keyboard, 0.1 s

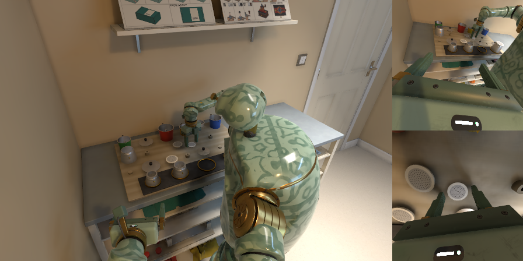R -25 744 1051, 1 100 -1, 73 0 68, 63. L -159 547 430, -7 32 95, 100 -2 8, 110. Base. Camera 1637, 0 53 85, 100 0 0

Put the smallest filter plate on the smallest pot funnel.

R> f1
